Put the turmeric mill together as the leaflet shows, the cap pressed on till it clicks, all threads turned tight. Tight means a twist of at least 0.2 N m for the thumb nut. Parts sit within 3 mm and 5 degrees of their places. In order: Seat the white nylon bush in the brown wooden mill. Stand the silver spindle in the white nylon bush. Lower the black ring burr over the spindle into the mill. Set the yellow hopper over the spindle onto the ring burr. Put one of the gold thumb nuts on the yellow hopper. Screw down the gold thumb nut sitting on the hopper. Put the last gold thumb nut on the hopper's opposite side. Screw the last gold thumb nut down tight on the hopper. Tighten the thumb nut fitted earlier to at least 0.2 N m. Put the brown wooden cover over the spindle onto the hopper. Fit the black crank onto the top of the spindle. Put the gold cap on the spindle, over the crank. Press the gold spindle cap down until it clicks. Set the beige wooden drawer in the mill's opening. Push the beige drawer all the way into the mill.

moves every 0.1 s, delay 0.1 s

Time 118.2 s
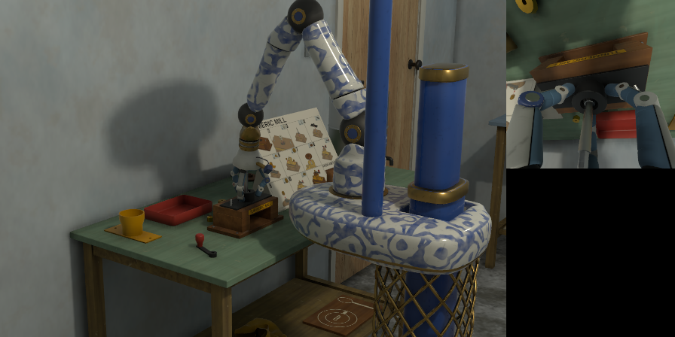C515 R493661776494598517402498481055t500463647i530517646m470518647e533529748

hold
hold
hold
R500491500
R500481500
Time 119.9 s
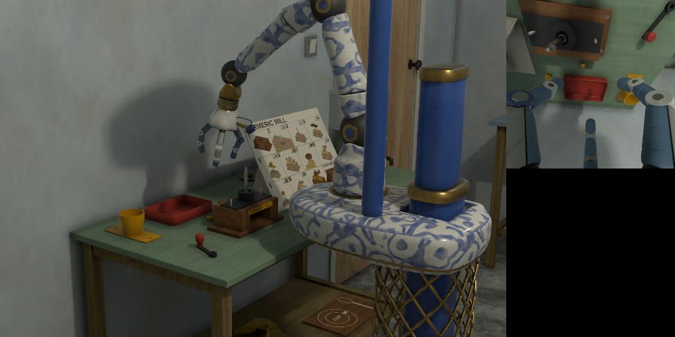C515 R469630770478597513417488446091t500446647i546527647m454527647e546522742

R452515485507471503500
R452518486508471501500
R451519487507470498500
R452519488507471496500
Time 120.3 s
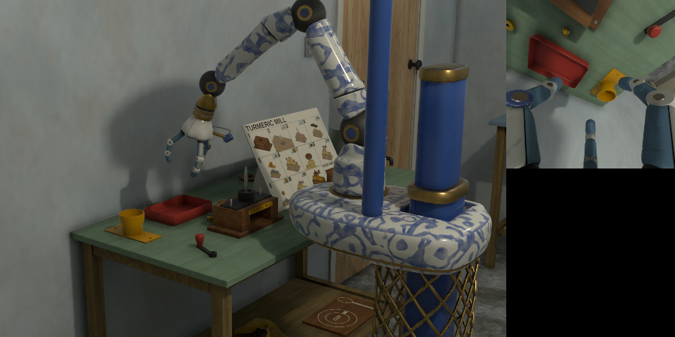C515 R448636764469595511448493415093t500445647i547527647m453527647e532529749

R452519489505472494500
R451519489502473492500
R451521490499475491500
R454522492498479492500
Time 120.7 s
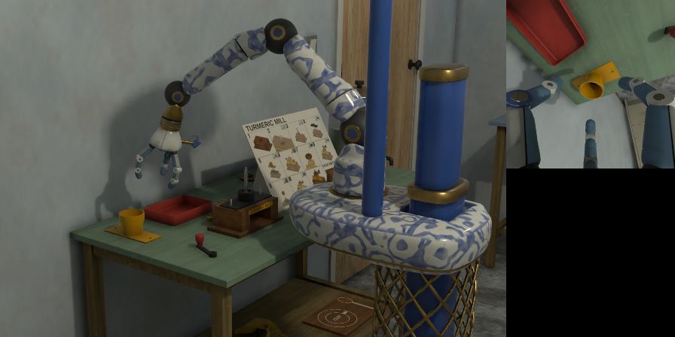C515 R426644759476597504489501401093t500445647i547527647m453527647e514546757

R463524493499483495500
R474523495499488498500
R486519497499494500500
R495514499500498501500
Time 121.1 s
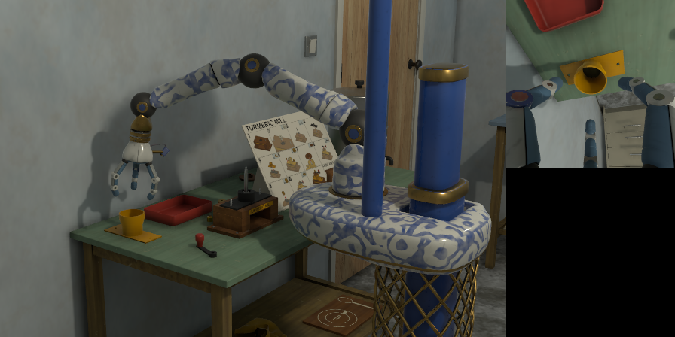C515 R410654756485599496515498401093t500445647i547527647m453527647e498569757

R500507500
hold
hold
hold
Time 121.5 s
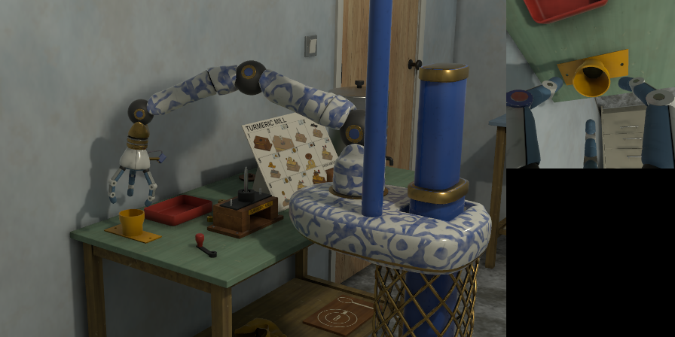C515 R409657756485599496517498401093t500445647i547527647m453527647e496571757

hold
R500506500
R500513500
R500522500
R501529500
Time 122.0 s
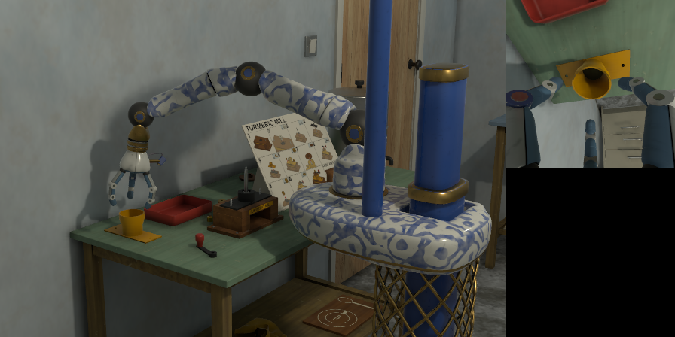C515 R409660756484599496517499401093t500445647i547527647m453527647e496573757

R501530500
R500527500500501499500
R500520500
R500511500
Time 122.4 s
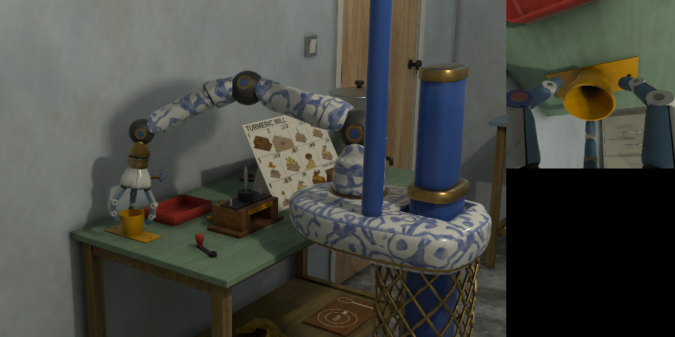C515 R409673756485599496516498401093t500445647i547527647m453527647e494580758

R501504500
hold
hold
Rt500503500i498499500m502499500
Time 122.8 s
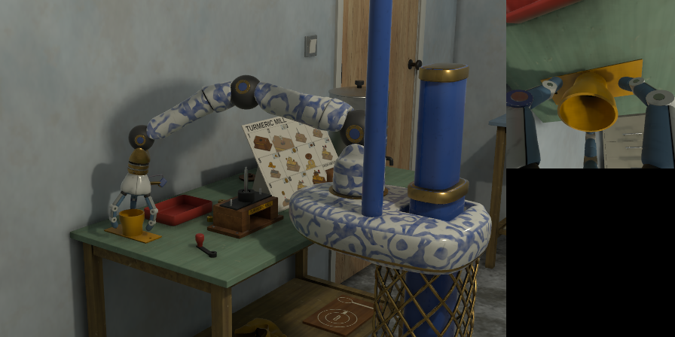C515 R410676756485599496516498401093t500445647i547527647m453527647e493581757

Rt500505500i496498500m504498500
Rt500505500
Rt500505500i496497500m504498500
Rt500505500i496497500m504498500
Rt500505500i496497500m504498500
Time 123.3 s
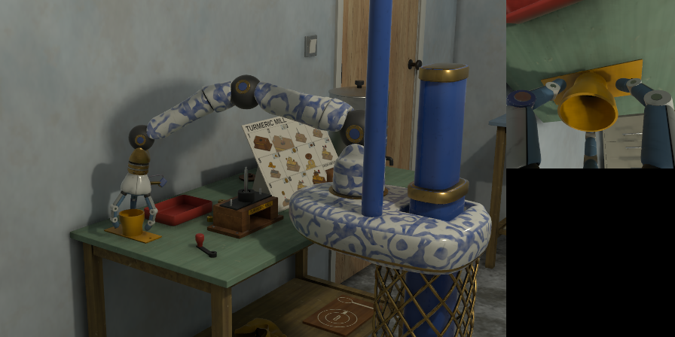C515 R410676756486599496516498401083t500452647i543525647m457525647e493581757

Rt500505500i496498500m504498500
Rt500505500i495498500m504497500
Rt500505500i495498500m504497500
Rt500505500i496498500m504497500
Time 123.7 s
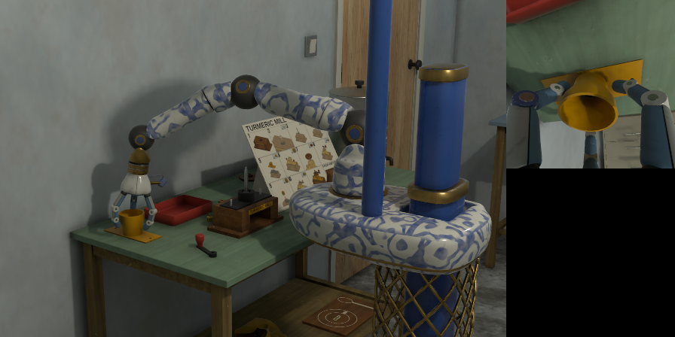C515 R410676756486599496516498401071t500458647i538522647m462522647e493581757

Rt500500499i496497500m505498500
Rt500498500i496497500m505498500
Rt500498500i496497500m505498500
Ri495498500m500500499
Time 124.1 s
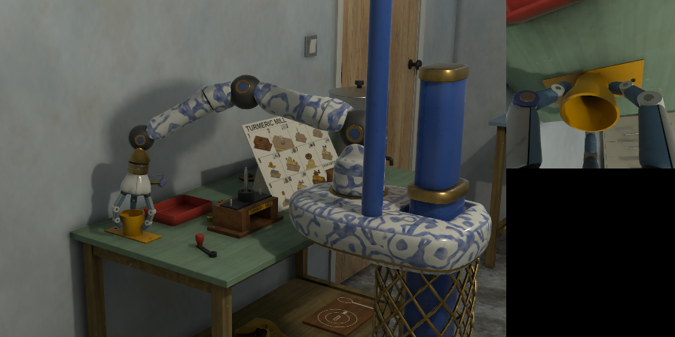C515 R410676755486599496516498401063t500458647i533519647m467519647e493581757

Rt500505499i494497498m506497498
Rt500514497i484491495m517490495
Rt500522494i475486489m527485489
Rt500522493i473485488m528484488
hold
Rt500520494i473485488
hold
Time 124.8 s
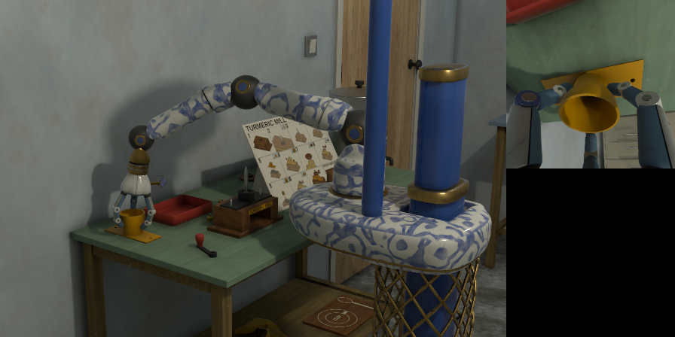C515 R410676756486599496516498401057t500462646i531518646m469519646e493581757

hold
R500491500
R502482501501501501500
R511471503501506502500
R520464505501511504500
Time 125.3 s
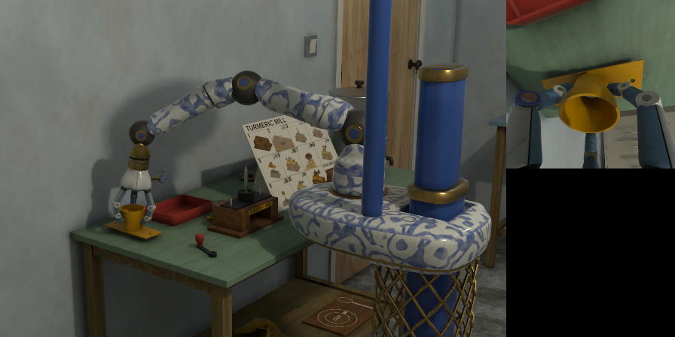C515 R410671756484599497514499401057t500462646i531518646m469519646e494578757

R529462507502516506500
R537465509503519508500
R541467510501521509500
R541468510499522509500
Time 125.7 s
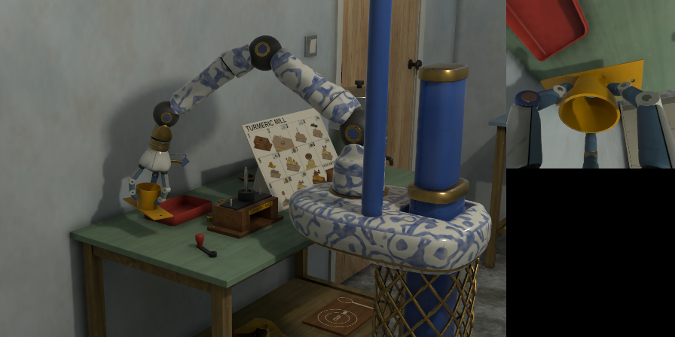C515 R424656759474596506489503401057t500462646i531518646m469519646e506554757

R541468511497524507500
R540468510495524505500
R539468511494525503500
R539468510493525501500
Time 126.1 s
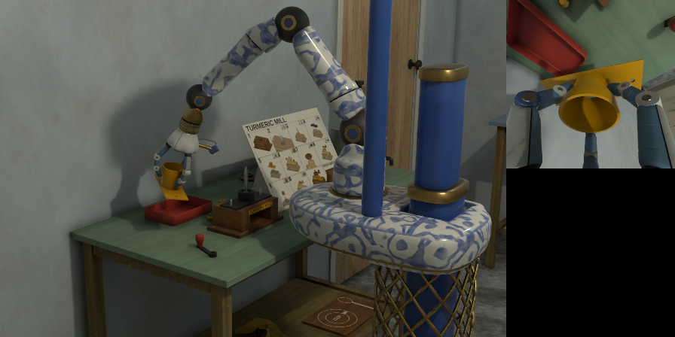C515 R442642764466593512454495411057t500462646i531518646m469519646e524535750

R539468510492525501500
R540469510492526500500
R542473509493525498500
R543477509495524496500
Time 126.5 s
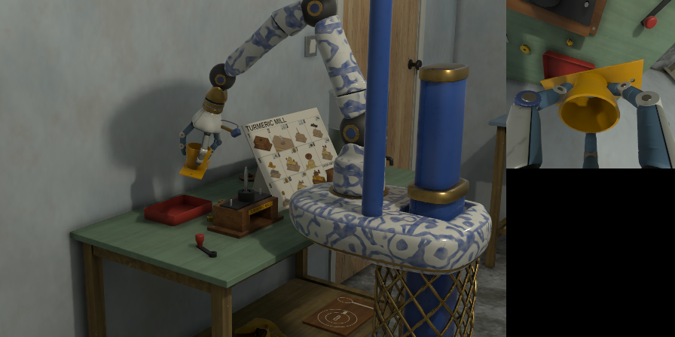C515 R459629768470594514424485436057t500462646i531518646m469518646e541524744

R546483510496523494500
R547489510497522494500
R546496510499520495500
R544503509500516496500
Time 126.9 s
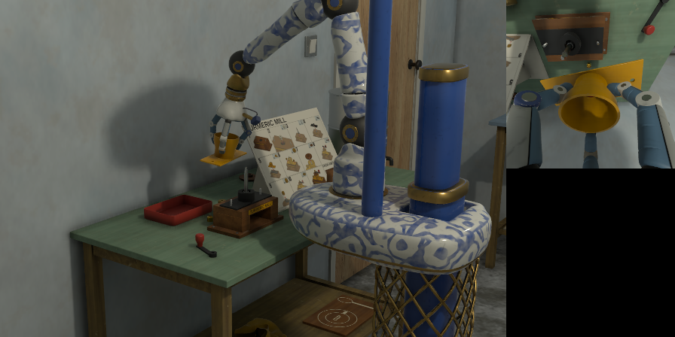C515 R480623773481597518406488467057t500462646i531518646m469518646e554519736

R535511507500512497500
R523518504500508498500m527486488
R510527502501504499500
R503535501
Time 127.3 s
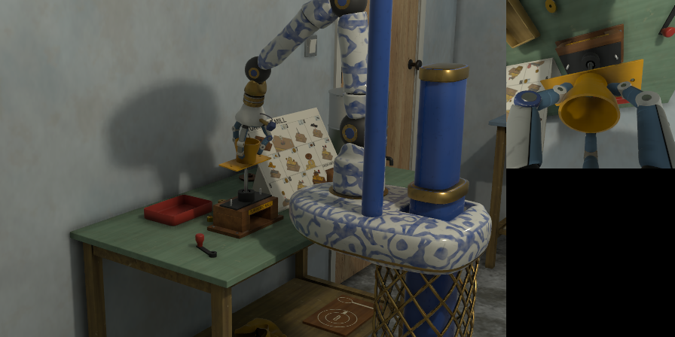C515 R493629775487597521402491482057t500462646i531518646m469519646e559518732

R500537500
R500534500
R500524500
R500514499
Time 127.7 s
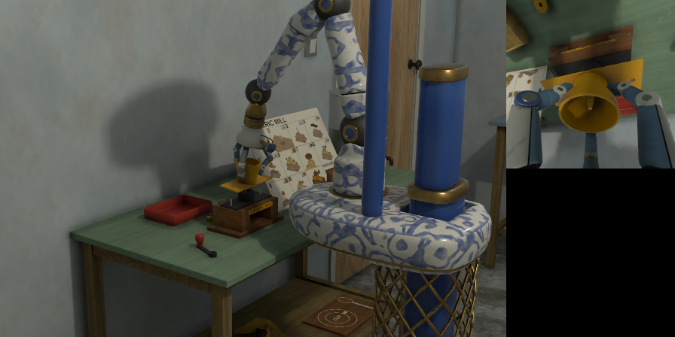C515 R494645776488597521402491483057t500462646i531517646m469519646e549521740

R501506500
hold
R500499500
hold
hold
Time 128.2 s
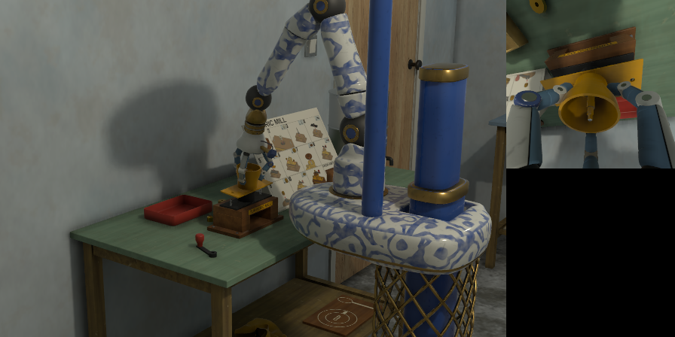C515 R494647776487597521402491483057t500462646i531517646m469519646e546522742

Ri472486488m526485489
hold
hold
R500502501498501501500
R500505502497502501500
